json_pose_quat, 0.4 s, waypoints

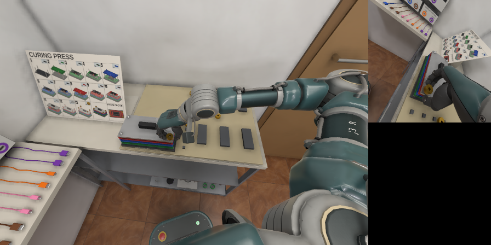R 404 -57 107, 0 0 -100, 52 85 0, 29, tips 15 25 124, 24 69 125, 6 69 125, -10 40 60, -21 40 55. Base. Head -17 53. Camera 123 -26 571, 57 -17 -80, -29 -96 0
{"arm": {"position": [0.404, -0.057, 0.107], "rotation": [0.002, 0.270, 0.963, -0.001], "gripper": 0.029, "thumb": [0.015, 0.025, 0.124], "index": [0.024, 0.069, 0.125], "middle": [0.006, 0.069, 0.125], "ring": [-0.010, 0.040, 0.060], "little": [-0.021, 0.040, 0.055]}, "base": [0.000, 0.000, 0.000], "head": [-0.299, 0.931]}

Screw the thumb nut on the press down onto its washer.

{"arm": {"position": [0.406, -0.057, 0.107], "rotation": [0.005, -0.035, 0.999, 0.002], "gripper": 0.030, "thumb": [0.015, 0.024, 0.124], "ring": [-0.010, 0.040, 0.065], "little": [-0.021, 0.039, 0.059]}, "head": [-0.297, 0.931]}
